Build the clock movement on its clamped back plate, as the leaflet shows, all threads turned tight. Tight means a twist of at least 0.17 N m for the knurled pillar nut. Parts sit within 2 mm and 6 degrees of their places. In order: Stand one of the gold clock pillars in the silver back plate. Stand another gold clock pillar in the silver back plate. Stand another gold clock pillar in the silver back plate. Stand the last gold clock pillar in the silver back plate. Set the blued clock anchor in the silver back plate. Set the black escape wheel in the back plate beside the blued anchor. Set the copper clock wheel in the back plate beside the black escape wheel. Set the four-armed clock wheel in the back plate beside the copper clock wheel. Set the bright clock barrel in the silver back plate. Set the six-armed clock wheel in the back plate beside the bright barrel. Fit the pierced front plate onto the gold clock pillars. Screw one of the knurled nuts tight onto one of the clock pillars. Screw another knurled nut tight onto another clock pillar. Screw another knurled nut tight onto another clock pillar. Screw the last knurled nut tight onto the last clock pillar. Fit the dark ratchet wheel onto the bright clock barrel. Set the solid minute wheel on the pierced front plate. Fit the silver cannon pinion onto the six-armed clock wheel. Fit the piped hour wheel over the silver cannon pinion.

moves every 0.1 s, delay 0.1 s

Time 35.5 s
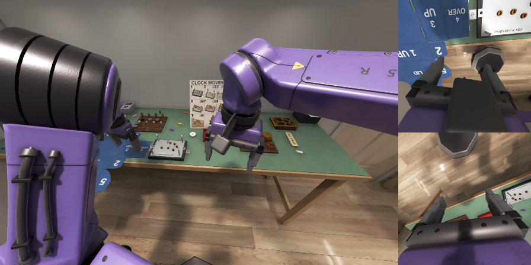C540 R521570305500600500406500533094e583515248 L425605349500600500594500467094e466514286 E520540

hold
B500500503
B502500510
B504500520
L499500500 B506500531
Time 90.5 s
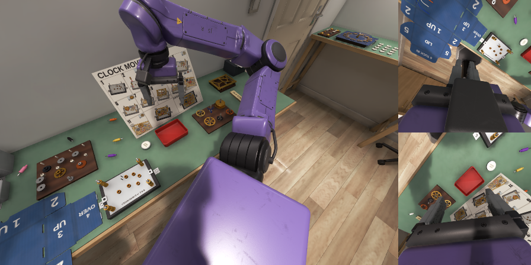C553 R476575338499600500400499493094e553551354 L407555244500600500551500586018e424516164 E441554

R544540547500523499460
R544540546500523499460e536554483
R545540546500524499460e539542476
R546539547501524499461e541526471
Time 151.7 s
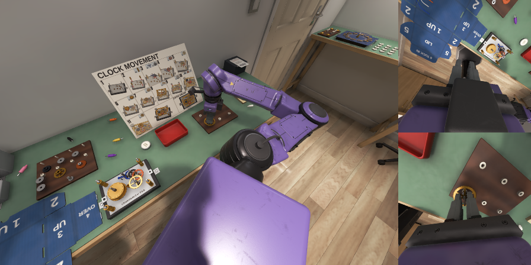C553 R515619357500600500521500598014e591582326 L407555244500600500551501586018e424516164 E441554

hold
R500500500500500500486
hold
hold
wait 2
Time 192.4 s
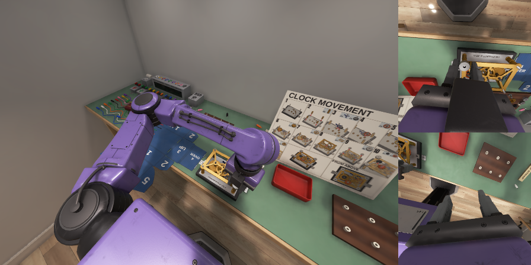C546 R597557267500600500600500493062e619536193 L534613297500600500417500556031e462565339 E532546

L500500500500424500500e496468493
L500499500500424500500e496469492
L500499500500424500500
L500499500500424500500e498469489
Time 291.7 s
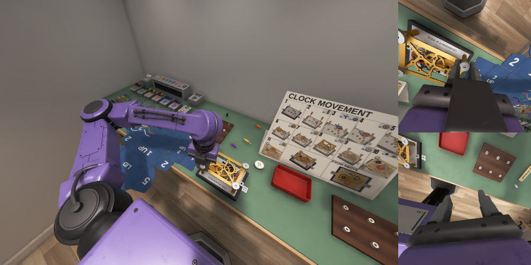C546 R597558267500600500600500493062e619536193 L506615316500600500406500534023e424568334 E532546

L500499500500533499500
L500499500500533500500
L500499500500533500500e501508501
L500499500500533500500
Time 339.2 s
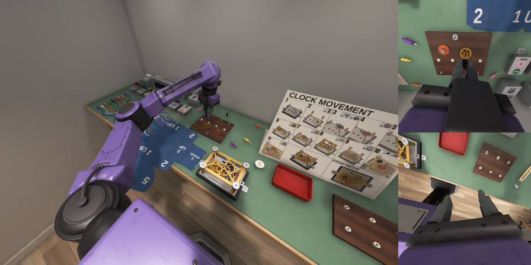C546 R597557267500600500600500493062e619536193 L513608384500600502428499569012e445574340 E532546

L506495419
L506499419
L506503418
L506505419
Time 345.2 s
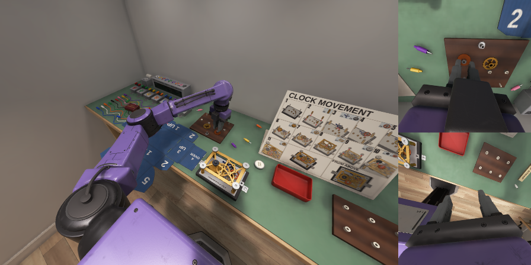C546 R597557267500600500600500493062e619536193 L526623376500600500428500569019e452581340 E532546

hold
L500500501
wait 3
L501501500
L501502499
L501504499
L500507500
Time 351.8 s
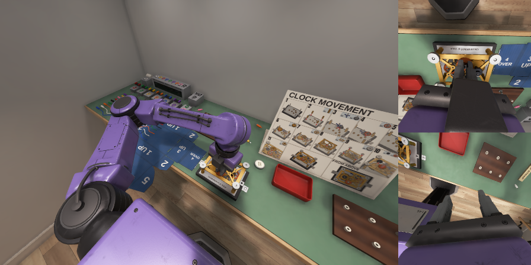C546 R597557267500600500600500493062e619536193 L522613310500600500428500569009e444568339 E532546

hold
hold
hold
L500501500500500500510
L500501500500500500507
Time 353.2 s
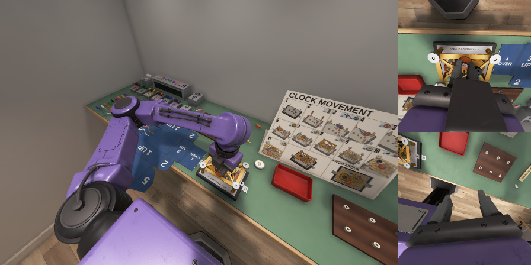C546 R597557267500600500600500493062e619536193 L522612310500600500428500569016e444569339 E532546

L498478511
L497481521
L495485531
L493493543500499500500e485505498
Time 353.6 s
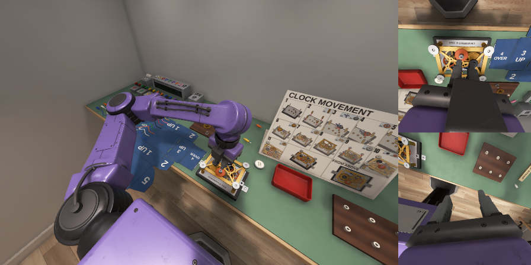C546 R597557267500600500600500493062e619536193 L522606314500600500428500569016e443565339 E532546

L492501554e483511498
L490510563500498500500e482516498
L489517569e484518498
L489521572501498500500e490520499
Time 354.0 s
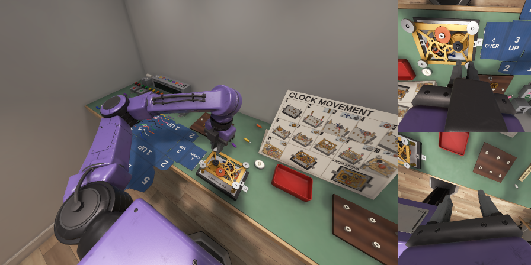C546 R597557267500600500600500493062e619536193 L519606332500600500427500568016e437567338 E532546

L489524572e494520500
L489526569501498500500e499519500
L489526564e501518500
L491525556e505516501
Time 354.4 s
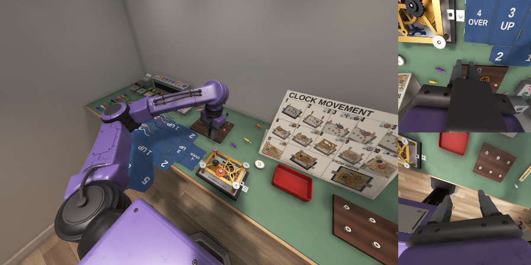C546 R597557267500600500600500493062e619536193 L515613356500600500425500567016e435573338 E532546

L493522547501499500500e507515501
L495518535
L496514524
L498509514
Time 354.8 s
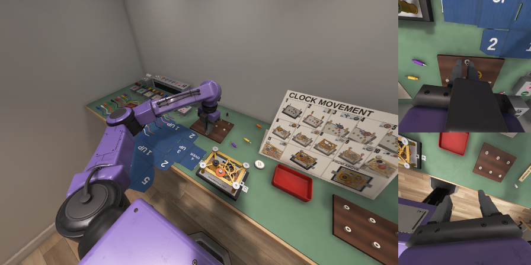C546 R597557267500600500600500493062e619536193 L512621371500600499425500566016e436579338 E532546

hold
hold
hold
hold
hold
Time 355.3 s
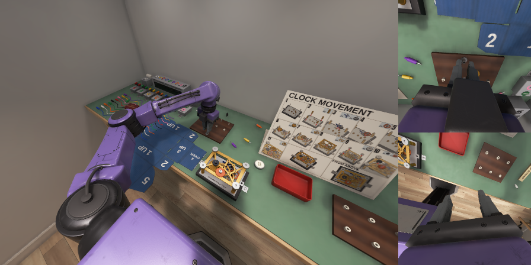C546 R597557267500600500600500493062e619536193 L512623373500600500425500566016e437580338 E532546

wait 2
L500501500
L501502500
L501504500
L501506499
L500509499
L500510499
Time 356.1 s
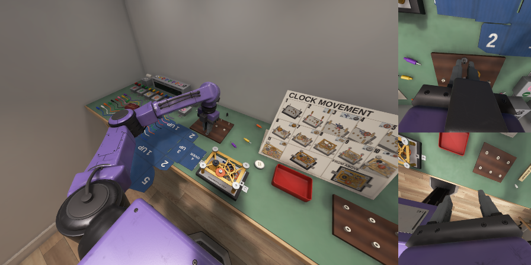C546 R597557267500600500600500493062e619536193 L512624373500600500425500566016e437580338 E532546

L500511500
L500510500
L500508500
L500506500
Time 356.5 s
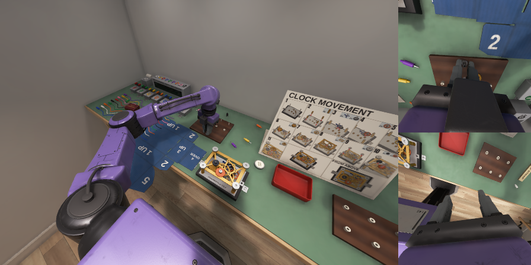C546 R597557267500600500600500493062e619536193 L512627373500600500425500566016e437582338 E532546

hold
hold
hold
L500500500500500500484
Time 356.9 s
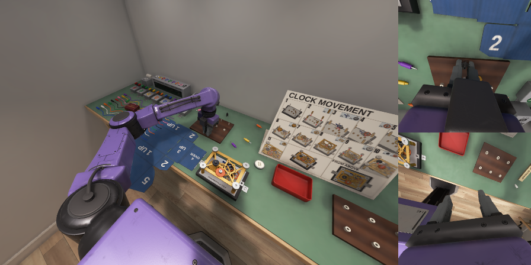C546 R597557267500600500600500493062e619536193 L512629373500600500425500566016e437582338 E532546

hold
hold
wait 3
L500496500
L500493500
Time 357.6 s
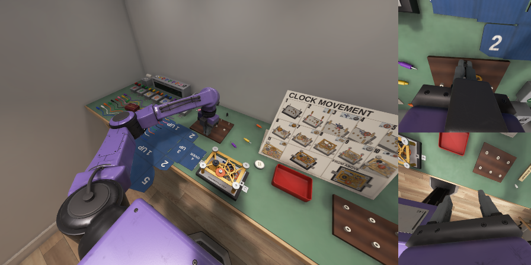C546 R597557267500600500600500493062e619536193 L512629373500600500425500566007e437582338 E532546

L500486499
L501479497
L502472491
L504467482e500487501
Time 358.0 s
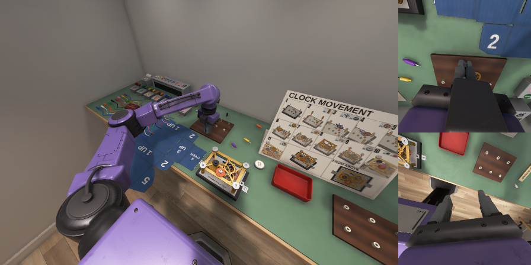C546 R597557267500600500600500493062e619536193 L512624373500600500425500566007e437580338 E532546

L506465470
L509466459
L512470447
L514476436
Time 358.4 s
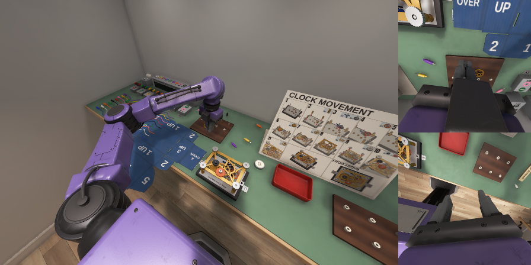C546 R597557267500600500600500493062e619536193 L515612363500600501425500566007e436575338 E532546

L516483427e507485501
L517489423
L516494424
L515498430
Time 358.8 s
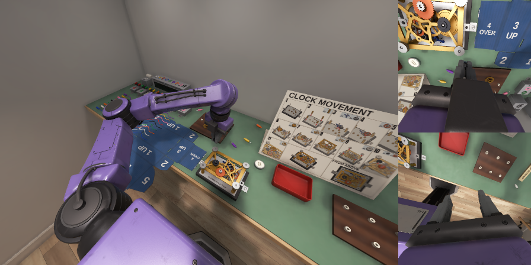C546 R597557267500600500600500493062e619536193 L520607339500600501425499566007e438570338 E532546

L513500439
L510501450e518494502
L507501464
L505500476499500500500
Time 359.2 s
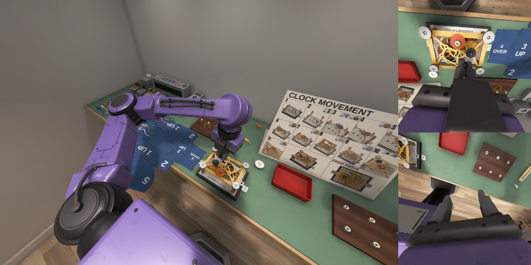C546 R597557267500600500600500493062e619536193 L525607320500600501425499566007e444566339 E532546

L503500487
hold
hold
hold
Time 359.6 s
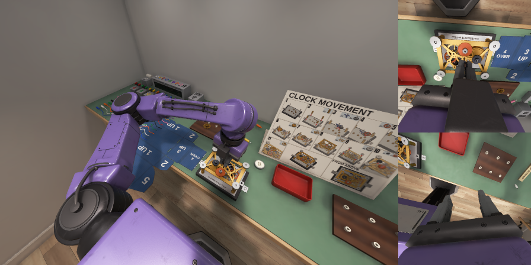C546 R597557267500600500600500493062e619536193 L526607315500600500425500566007e446565339 E532546

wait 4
L500501500
L500503500
L500505500
L500506500
L500506500
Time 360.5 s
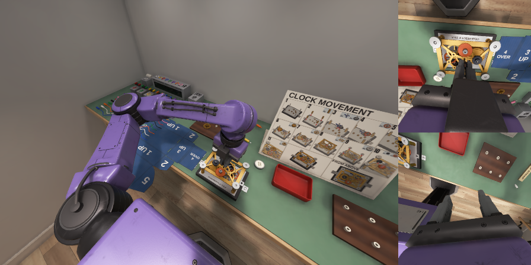C546 R597557267500600500600500493062e619536193 L526608315500600500425500566007e447565339 E532546

L500506500
L500507500
L500507500
L500507500
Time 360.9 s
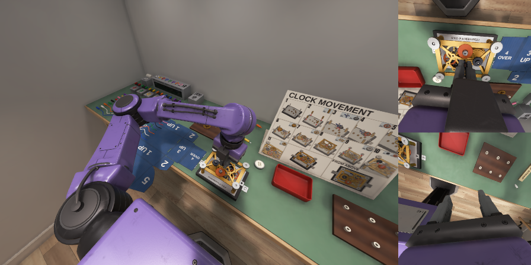C546 R597557267500600500600500493062e619536193 L526610315500600500425500566007e446567339 E532546

L500507500
L500507500
L500506500
L499506500
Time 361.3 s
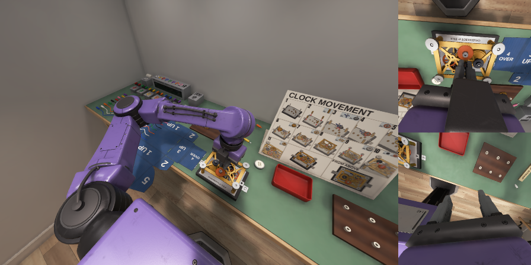C546 R597557267500600500600500493062e619536193 L526612315500600500425500566007e446568340 E532546

L499505500
hold
hold
hold
L500501500500500500510
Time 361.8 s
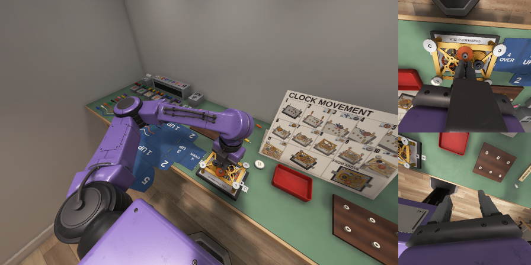C546 R597557267500600500600500493062e619536193 L526614315500600500425500566007e446569340 E532546

L500500500500500500507
hold
hold
hold
hold
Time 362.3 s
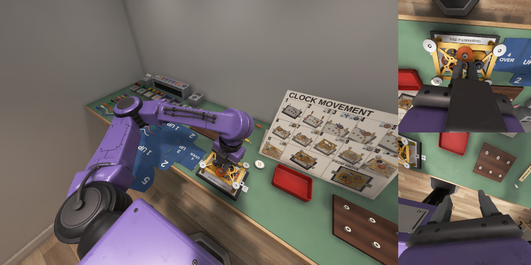C546 R597557267500600500600500493062e619536193 L526614315500600500425500566014e446569340 E532546

L500499499
L500497499
L500493500
L500489500e501498500
L500484501e500495500
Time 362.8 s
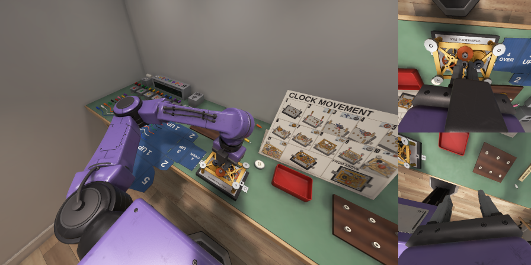C546 R597557267500600500600500493062e619536193 L526612315500600500425500566014e446568340 E532546

L500480502
L499478507
L497480516500499500500
L495485528
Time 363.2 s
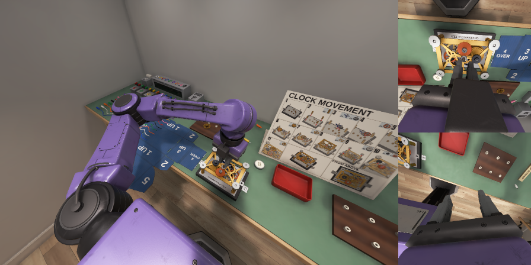C546 R597557267500600500600500493062e619536193 L526606317500600500425500566014e446566339 E532546

L493492540499498500500
L491500553500498500500
L489507565500497500500e483515499
L487513573500497500508e485518499
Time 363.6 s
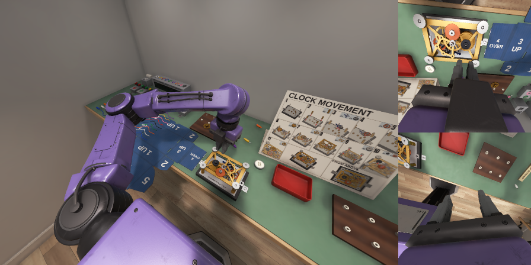C546 R597557267500600500600500493062e619536193 L523604330500600499423500564014e442565339 E532546

L486518579500497500500e491521500
L486521581501497500500e495519500
Re500499500 L486524581501497500500e502520501
L486527577501497500500
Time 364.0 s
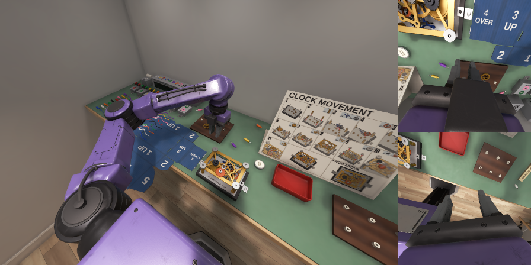C546 R597557267500600500600500493062e619536193 L519609356500600499421501561022e439571338 E532546

L487528572501497500500
L489527563
L491524552501498500500
L494519539
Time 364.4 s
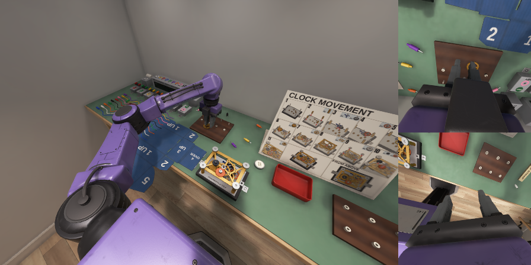C546 R597557267500600500600500493062e619536193 L514618379500600499419501559022e442577339 E532546

L496514527
L498509516
L499505508
hold
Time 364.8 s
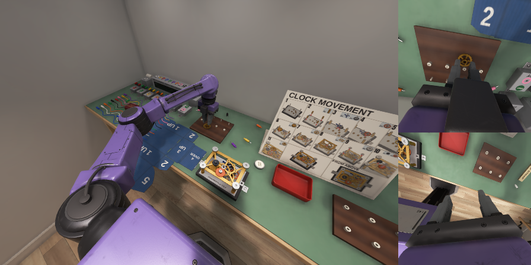C546 R597557267500600500600500493062e619536193 L512623388500600499419500558022e445579339 E532546

hold
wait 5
L501501500
L501504500e502505500
L501507500e500506499
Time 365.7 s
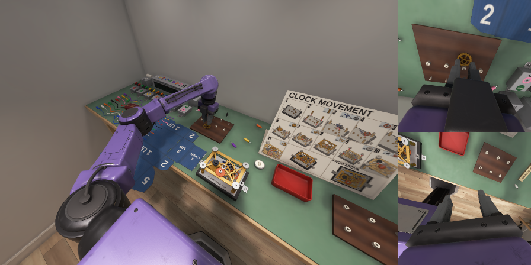C546 R597557267500600500600500493062e619536193 L513623389500600500419500558022e445579339 E532546

L500509499e499507499
L500510499501499500500
L500511499
L500510500
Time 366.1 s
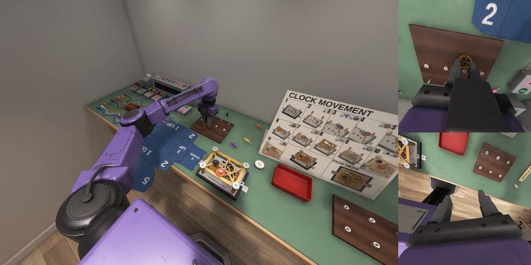C546 R597557267500600500600500493062e619536193 L513626388500600500418500558022e446581339 E532546

L501508500500500500500
L501506500
hold
hold
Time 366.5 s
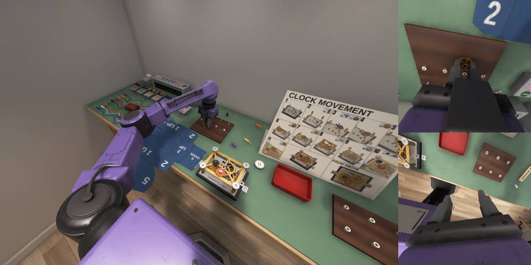C546 R597557267500600500600500493062e619536193 L513629388500600500418500558022e445582339 E532546

hold
L499500500500500500478
hold
hold
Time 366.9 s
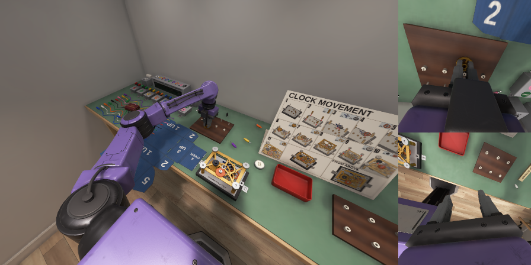C546 R597557267500600500600500493062e619536193 L513629389500600500418500558013e446583339 E532546

L500500500
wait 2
L500497500
L500492500
L500484499
L500476498
L501468492
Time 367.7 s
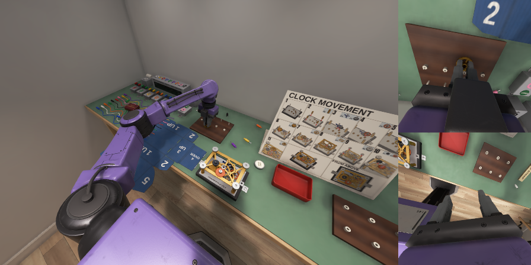C546 R597557267500600500600500493062e619536193 L513627388500600500418500558013e445581339 E532546

L503462485e498485501
L505459473
L506460461
L508466447
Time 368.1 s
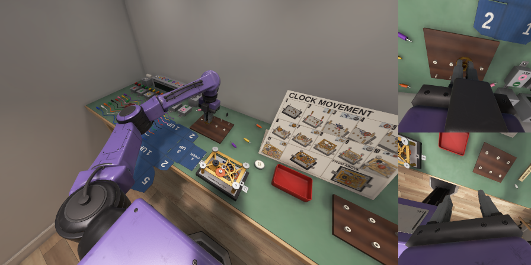C546 R597557267500600500600500493062e619536193 L514616384500600501418500558013e444576339 E532546

L510474435
L512483425e490488498
L513490419
L514497416
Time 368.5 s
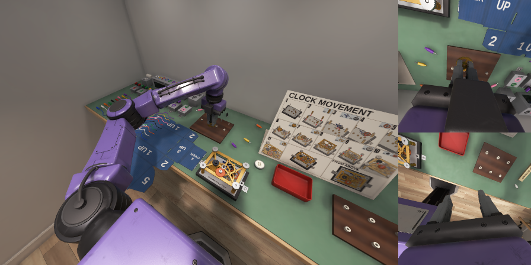C546 R597557267500600500600500493062e619536193 L517606365500600501418500558013e440570339 E532546

L514501415
L513504418
L512505424e514495502
L510506435e516496502
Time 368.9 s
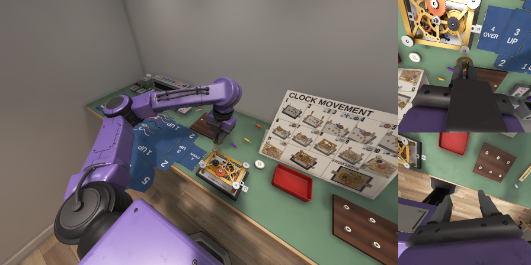C546 R597557267500600500600500493062e619536193 L522605338500600501418499558013e440567338 E532546

L508505447
L506504462
L504502475
L502501486
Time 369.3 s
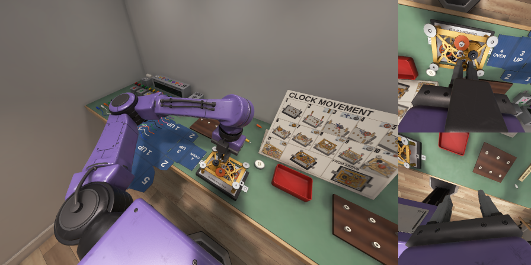C546 R597557267500600500600500493062e619536193 L525607319500600501418500558013e445565339 E532546

hold
hold
hold
hold
hold
